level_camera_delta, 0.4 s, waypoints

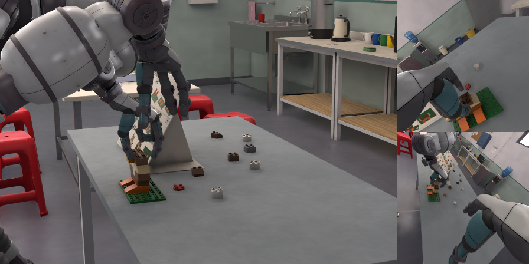R -82 260 1320, 1 100 0, 43 0 90, 119, tips 21 -14 152, 30 130 154, 6 130 155. L -159 439 1703, 0 100 0, -96 0 -27, 25, tips 21 -27 153, 22 -89 154, 8 -55 90. Base. Camera 554, 0 22 98, 100 2 0

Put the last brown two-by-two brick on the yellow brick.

R500500500500500500500t500500500i500500500m500500500 L561457525500546501501t500501500i499499500m500501503 B500500500
